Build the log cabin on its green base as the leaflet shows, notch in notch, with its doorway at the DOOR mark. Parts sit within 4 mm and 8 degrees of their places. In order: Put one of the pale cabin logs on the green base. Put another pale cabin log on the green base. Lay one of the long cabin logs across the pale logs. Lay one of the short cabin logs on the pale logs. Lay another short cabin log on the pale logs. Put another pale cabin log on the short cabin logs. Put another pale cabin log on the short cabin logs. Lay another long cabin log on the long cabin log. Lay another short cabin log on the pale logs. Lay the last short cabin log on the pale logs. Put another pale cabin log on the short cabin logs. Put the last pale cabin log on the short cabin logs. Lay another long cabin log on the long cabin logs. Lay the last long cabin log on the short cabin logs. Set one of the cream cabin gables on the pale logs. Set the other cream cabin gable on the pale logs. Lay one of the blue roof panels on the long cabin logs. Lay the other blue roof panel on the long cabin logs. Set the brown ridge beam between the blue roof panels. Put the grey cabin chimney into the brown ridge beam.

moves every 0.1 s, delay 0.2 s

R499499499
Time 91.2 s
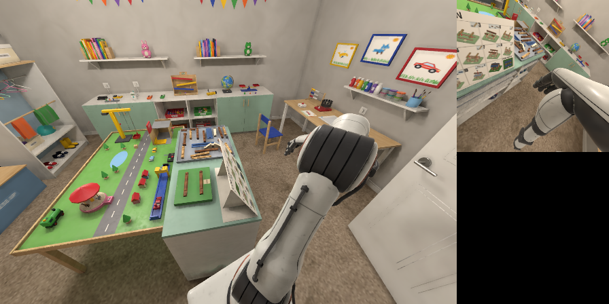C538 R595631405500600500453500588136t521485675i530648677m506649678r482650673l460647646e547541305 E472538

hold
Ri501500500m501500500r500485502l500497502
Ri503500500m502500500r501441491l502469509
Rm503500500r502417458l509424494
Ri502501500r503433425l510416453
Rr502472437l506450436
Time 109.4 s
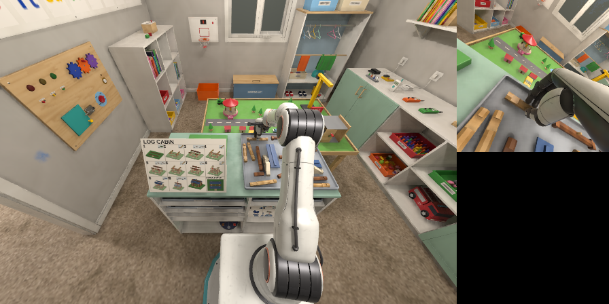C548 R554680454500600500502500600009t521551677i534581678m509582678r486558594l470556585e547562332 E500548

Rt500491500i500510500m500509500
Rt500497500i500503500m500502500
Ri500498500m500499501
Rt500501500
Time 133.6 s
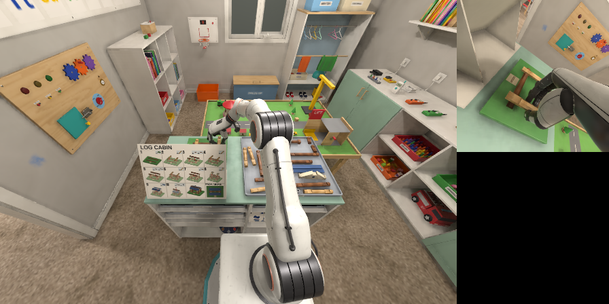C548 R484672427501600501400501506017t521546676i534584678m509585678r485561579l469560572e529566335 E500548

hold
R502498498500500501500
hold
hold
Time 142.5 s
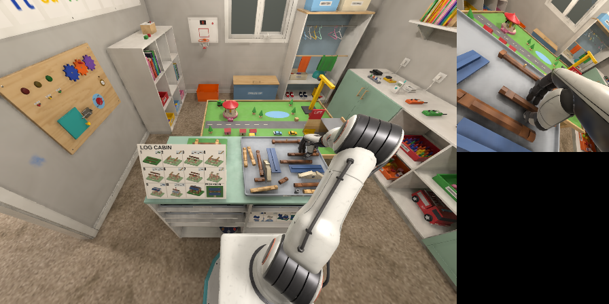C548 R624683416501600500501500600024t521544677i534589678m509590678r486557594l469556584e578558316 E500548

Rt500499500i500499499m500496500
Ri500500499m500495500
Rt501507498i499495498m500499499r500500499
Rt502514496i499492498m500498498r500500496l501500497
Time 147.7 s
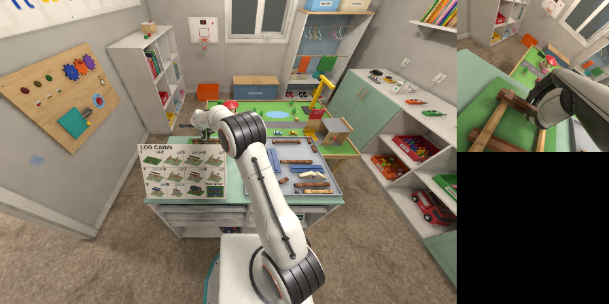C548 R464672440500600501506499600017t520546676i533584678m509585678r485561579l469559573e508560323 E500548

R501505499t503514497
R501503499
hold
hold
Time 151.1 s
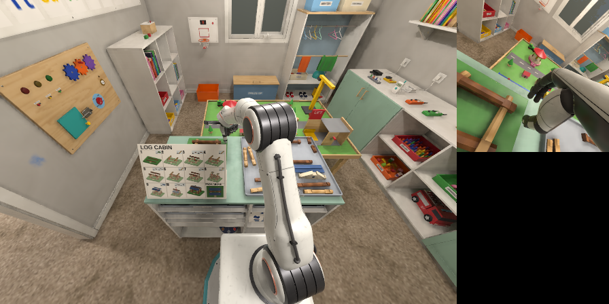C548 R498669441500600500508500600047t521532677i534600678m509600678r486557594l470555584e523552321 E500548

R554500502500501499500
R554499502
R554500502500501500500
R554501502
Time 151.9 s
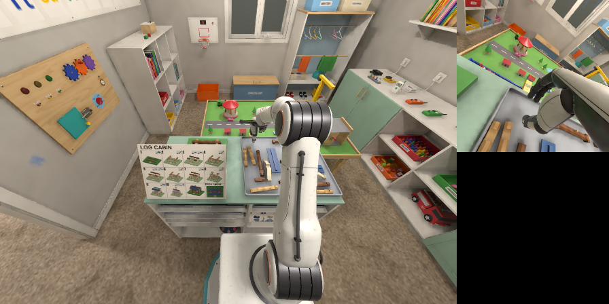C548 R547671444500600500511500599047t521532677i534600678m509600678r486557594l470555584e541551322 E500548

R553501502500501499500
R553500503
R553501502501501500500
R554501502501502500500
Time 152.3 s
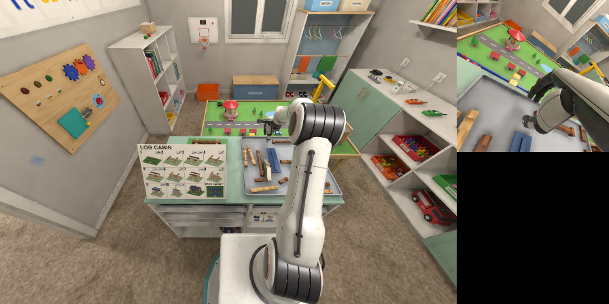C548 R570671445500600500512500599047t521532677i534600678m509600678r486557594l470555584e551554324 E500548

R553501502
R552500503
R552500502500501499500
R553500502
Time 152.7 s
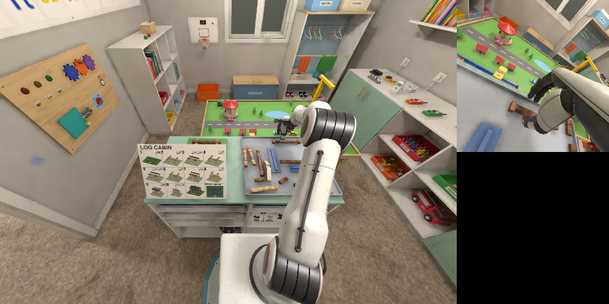C548 R591672446500600500513500599047t521532677i534600678m509600678r486557594l470555584e561559326 E500548

R552500502
R552501503501501500500
R552501503
R553500502501501499500
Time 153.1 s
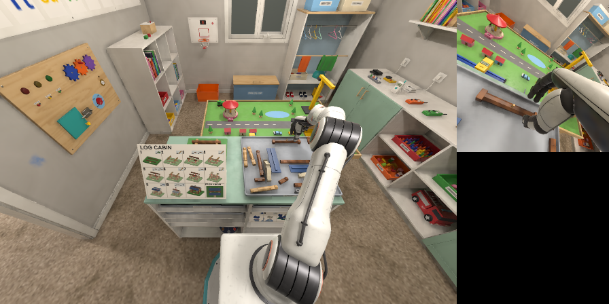C548 R617672447500600499514501599047t521532677i534600678m509600678r486557594l470555584e571568329 E500548

R549500502501501499500
R541500502
R530500502501501499500
R515499501
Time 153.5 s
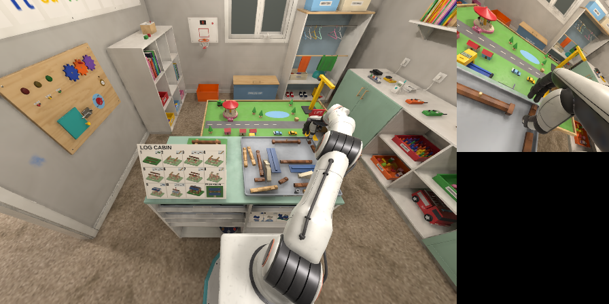C548 R640673448500600499515501599047t521532677i534600678m509600678r486557594l470555584e582583331 E500548

hold
hold
hold
R499506498
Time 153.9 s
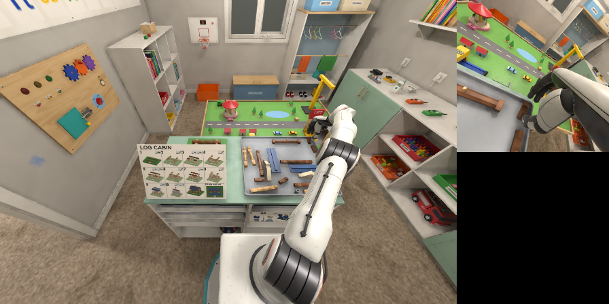C548 R646673449500600500516500599047t521532677i534600678m509600678r486557594l470555584e587591332 E500548

R498514497
R496516495
R494511493
R492504490
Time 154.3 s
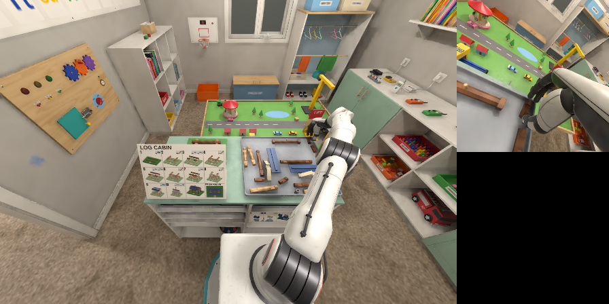C548 R645678448500600500516500599047t521532677i534600678m509600678r486557594l470555584e586591332 E500548

R489503487
R488503486
R488502485
R488502485m501500501
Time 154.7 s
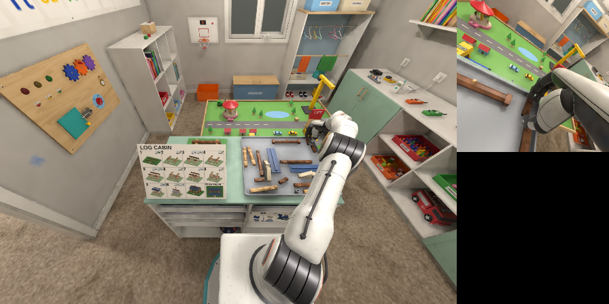C548 R643679445501600501516499599048t521532677i534601678m509601677r486557594l470555584e585584330 E500548

R489502487
R492502491i500499499
R496503495498500501500
hold
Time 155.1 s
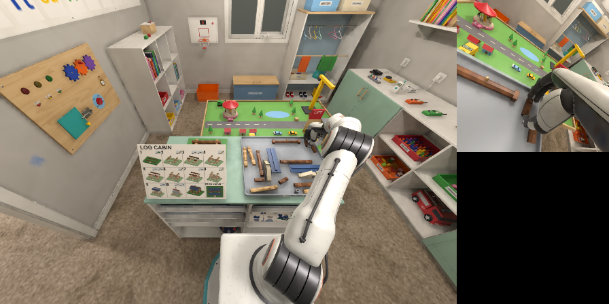C548 R638679440501600502516498599048t521532677i534601678m509601678r486557594l470555584e583576327 E500548

hold
R498502499t500498499i499502500m500503500
R498502500t500492499i499509500m500510500
R498502501t500493500i499510500m500512500
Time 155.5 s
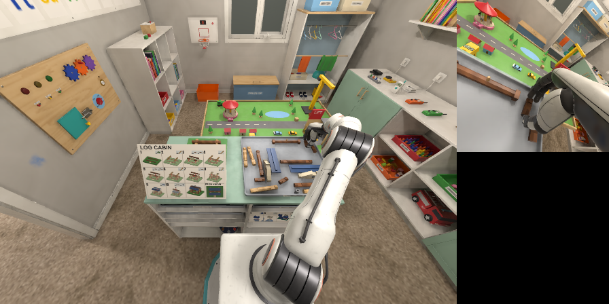C548 R638679439501600501516499599048t521532677i534601677m509600678r486557594l470555584e582575327 E500548

R498502501i500508500m501511501
R499501501i500504500
R499500501m500498500
R500504501500498500500i500498501m499496500
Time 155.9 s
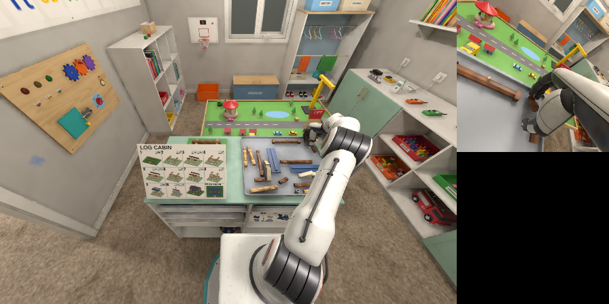C548 R638680440500600500516500599067t521524677i533611677m509613678r486557594l470555584e582576328 E500548

R501508500500497500500i500497501
R501507499i500497500m500498500
hold
hold
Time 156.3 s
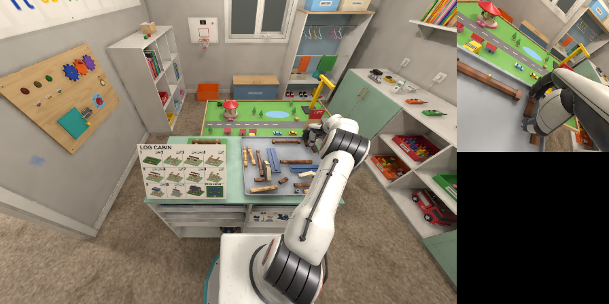C548 R638683440500600499513501599064t521524677i533610678m509609678r486557594l470555584e583579329 E500548

Rt500503500i500497500m500497500
Rt500505500i500495500m500495500
R500499499m500495500
Rt500504500i500496500m500495500
Rt500499500i500496500m500495500
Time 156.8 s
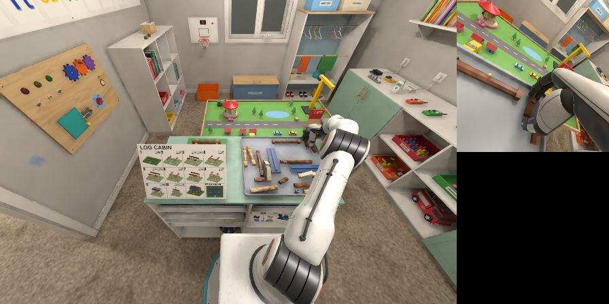C548 R638683441500600500513500599060t521526677i533607678m509607678r486557594l470555584e584579329 E500548

Ri500496500m500500499
Rt500505499i501500500m500499499r500501499
Rt501510499i500500499m500498499r500501497l500501498
Rt501513498i500498499m500495499r500500496l501501496
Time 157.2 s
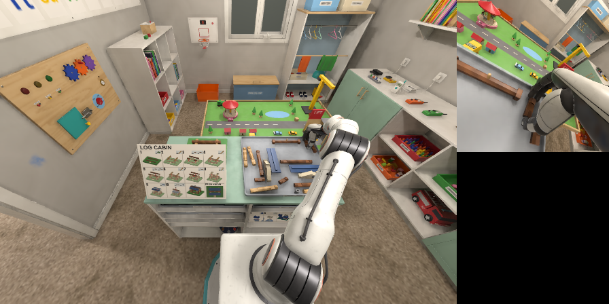C548 R638683441500600500514500599054t521527677i533602678m509602678r486557594l470555584e584579329 E500548

Rt501510499i499496500r500500496
Ri499495500m500494499r500500496l501501496
Rr500500496l501501497
R499497499r500501496l500501497
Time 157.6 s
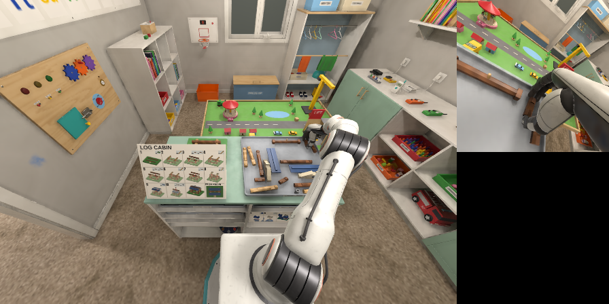C548 R638683441500600500514500599052t521530677i534603678m509603678r486557590l470556581e584579329 E500548

R499487499i500496499r500501496l500501497
R498475499
R490469499500497500500r499501496l500501497
R479471498500495500500
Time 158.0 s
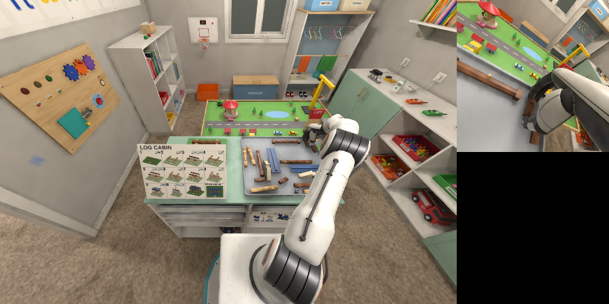C548 R638681440500600500514500599052t521529677i533602678m509602678r486558585l470558576e583578328 E500548

R465480497499492500500r499501497l500501497
R455487497499489500500
R449494497500487500500r500502499
R447497496500487500500
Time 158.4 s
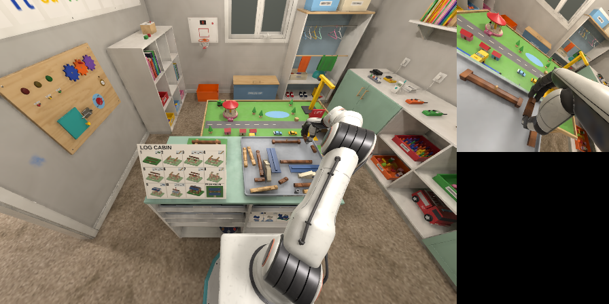C548 R629670440501600500506500600052t521529677i534602678m509602678r486559581l469559573e579569326 E500548

R446498496499487501500
R446498497499486501500
R445498497499486501500
R446498497500487501500
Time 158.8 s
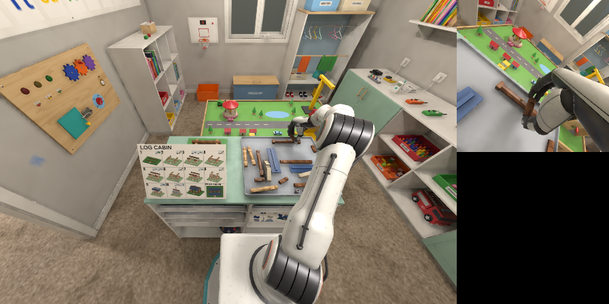C548 R610668439502600500489500599052t521529677i534602678m509602678r486560580l469559572e571561324 E500548

R445498496500486502500
R445498496499486502500
R447498497499487501500
R447498497500487501500
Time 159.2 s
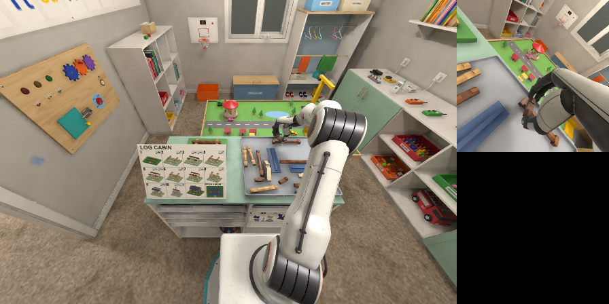C548 R583668438501600500466500594052t521529677i534602678m509602678r486560580l469559572e563557323 E500548

R446498496500487501500
R447498496500487501500
R446498496500486501500
R446498496500486501500
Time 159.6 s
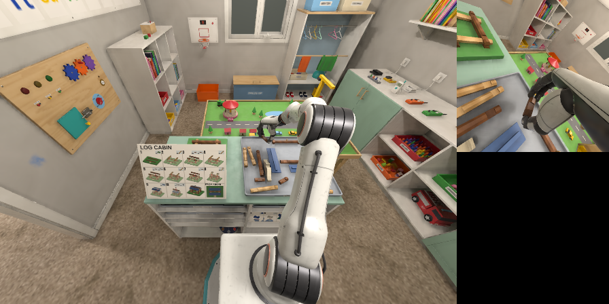C548 R559667437501600500448501585052t521529677i534602678m509602678r486560580l469559572e555555323 E500548

R447498496500487501500
R447497495499487501500
R448498495499487501500
R448498494500487501500
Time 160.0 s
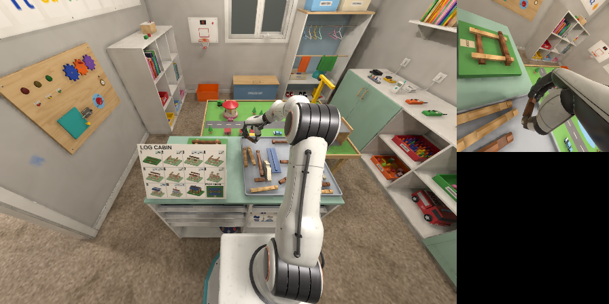C548 R535667436501600500431501572052t521529677i534602678m509602678r486560580l469559572e547554325 E500548

R447498493500487501500
R447497493500487501500
R448498492500487501500
R449498491500487501500
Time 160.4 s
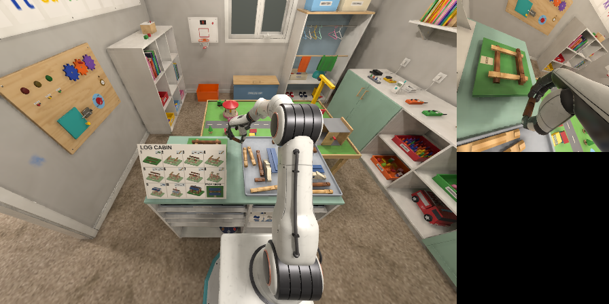C548 R512666434502600500418501557052t521529677i534602678m509602678r486560580l469559572e539556327 E500548

R448498489500487501500
R448498487500487501500
R450498485500488501500
R450497483500488501500
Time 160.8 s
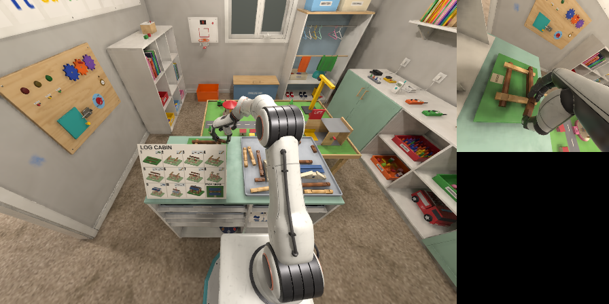C548 R491666431502600500409502541052t521529677i534602678m509602678r486560580l469559572e530558328 E500548

R451497481500487501500
R451499480500488501500
R452500480500488501500
R458503482500489501500
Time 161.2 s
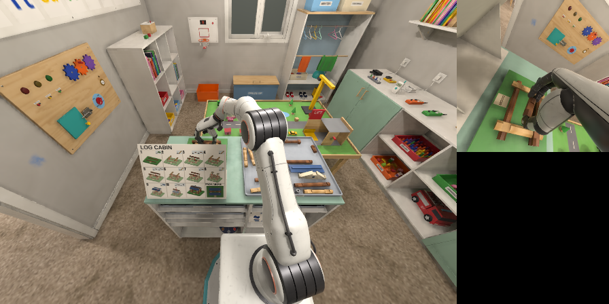C548 R468665425502600500403502523052t521529677i534602678m509602678r486560580l469559572e521561329 E500548

R471511487500493501500
R486517493500497502500
R496512497499499502500
hold
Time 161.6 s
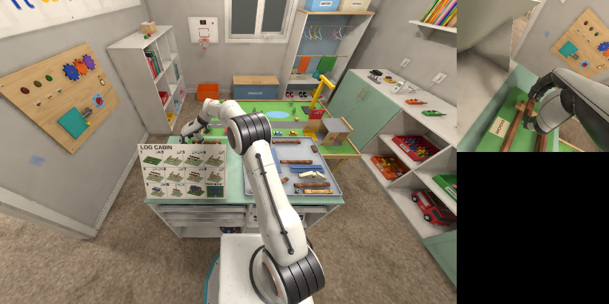C548 R448667417502600501400502505052t522529677i534602678m509602678r486560580l469559572e513565330 E500548

hold
hold
hold
hold
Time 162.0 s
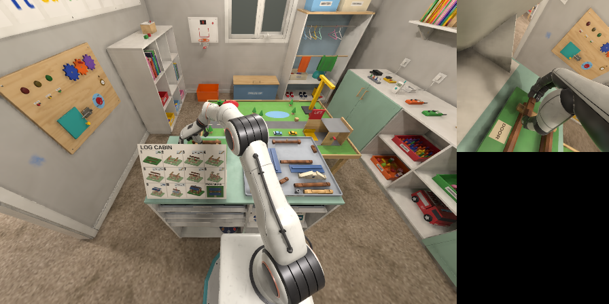C548 R446671416501600500400501504052t522529677i534602678m509602678r486560580l469559572e512567331 E500548

R502499500
R503499500
hold
hold
hold
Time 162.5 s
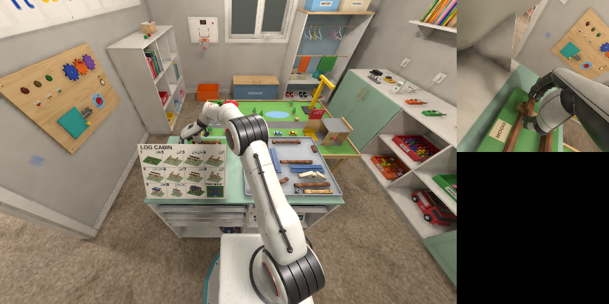C548 R446671417500600500400500504052t522529677i534602678m509602678r486560580l469559572e513567331 E500548

R501504499501500500500
R501509498
R501510498
R501508499
hold
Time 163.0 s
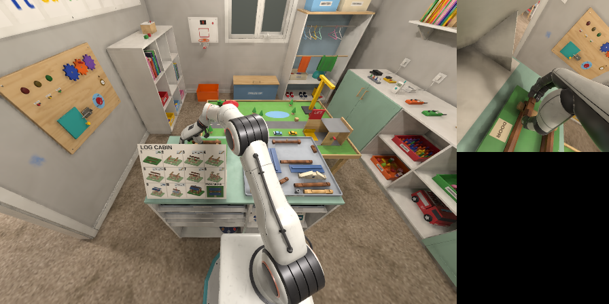C548 R446673416501600501400500504052t522529677i534602678m509602678r486560580l469559572e512567331 E500548

hold
hold
hold
R501499499t500505499i500498500m500497499
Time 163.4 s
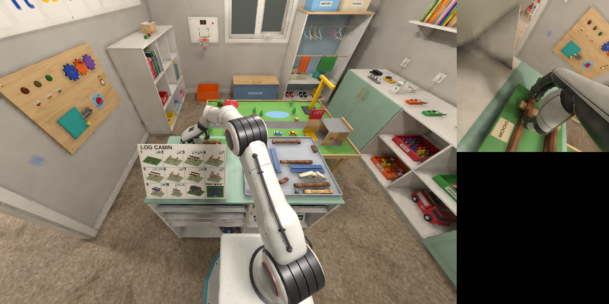C548 R446676416501600501400500504052t522529677i534602678m509602678r486560580l469559572e512568332 E500548

Rt500501500i500500501m500499500
Rt500499500i500501500m500501500
Rt500498500i500502500m500502500
Rt500498500i500502499m500502500
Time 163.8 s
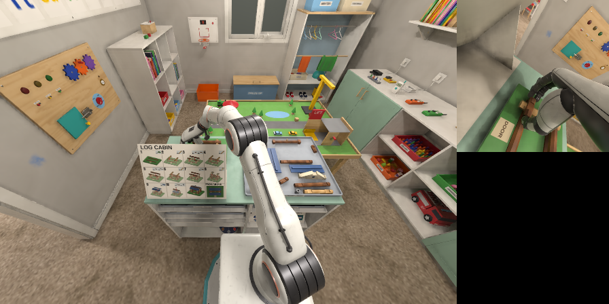C548 R446676416500600501400500504054t521528677i534603678m509603678r486560580l469559572e512568332 E500548

Rt500497500i500503500m500503500
Rt500496500i500504500m500504500r500500504l501498504
Rt500497500r500498505l500498505
Rt500499500r500496506l501498508
Rr500498507l501498506
